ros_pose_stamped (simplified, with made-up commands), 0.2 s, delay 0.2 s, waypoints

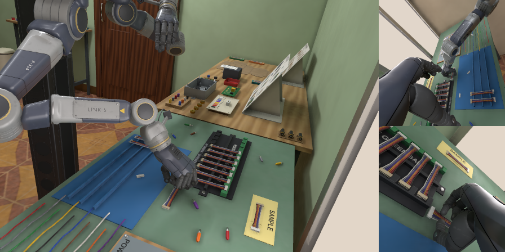R 442 -304 8, 2 0 -100, 97 -23 2, 3, tips 17 33 107, 18 58 108, 6 44 64, -10 41 57, -22 42 51. L 288 22 318, 5 -25 -97, -18 95 -26, 96, tips 15 12 123, 21 -106 124, 4 -106 125, -13 -107 122, -28 -104 102. Base. Camera 489 -893 490, -6 90 -44, 98 13 12
right_pose: {position: {x: 0.4421, y: -0.3041, z: 0.0082}, orientation: {x: 0.783, y: 0.622, z: 0.008, w: 0.006}}
right_gripper: {position: 0.0026}
right_thumb: {thumb_x: 0.0173, thumb_y: 0.0334, thumb_z: 0.1067}
right_index: {index_x: 0.0183, index_y: 0.0577, index_z: 0.1082}
right_middle: {middle_x: 0.0063, middle_y: 0.0441, middle_z: 0.0636}
right_ring: {ring_x: -0.0096, ring_y: 0.0408, ring_z: 0.0573}
right_little: {little_x: -0.0218, little_y: 0.0417, little_z: 0.0515}
left_pose: {position: {x: 0.2878, y: 0.0224, z: 0.3183}, orientation: {x: -0.092, y: 0.987, z: -0.130, w: 0.011}}
left_gripper: {position: 0.0960}
left_thumb: {thumb_x: 0.0151, thumb_y: 0.0120, thumb_z: 0.1231}
left_index: {index_x: 0.0211, index_y: -0.1057, index_z: 0.1242}
left_middle: {middle_x: 0.0040, middle_y: -0.1062, middle_z: 0.1253}
left_ring: {ring_x: -0.0125, ring_y: -0.1069, ring_z: 0.1215}
left_little: {little_x: -0.0281, little_y: -0.1044, little_z: 0.1022}
base: {forward: 0.0000, left: 0.0000, turn_left: 0.000}

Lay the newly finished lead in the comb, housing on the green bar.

right_pose: {position: {x: 0.4420, y: -0.3042, z: 0.0115}, orientation: {x: 0.783, y: 0.622, z: 0.008, w: 0.006}}
right_gripper: {position: 0.0000}
right_thumb: {thumb_x: 0.0173, thumb_y: 0.0374, thumb_z: 0.1037}
right_index: {index_x: 0.0193, index_y: 0.0517, index_z: 0.1044}
right_middle: {middle_x: 0.0063, middle_y: 0.0446, middle_z: 0.0630}
right_ring: {ring_x: -0.0100, ring_y: 0.0427, ring_z: 0.0558}
right_little: {little_x: -0.0215, little_y: 0.0420, little_z: 0.0510}
left_pose: {position: {x: 0.2875, y: 0.0222, z: 0.3185}, orientation: {x: -0.096, y: 0.987, z: -0.132, w: 0.013}}
base: {forward: 0.0001, left: 0.0002, turn_left: 0.000}
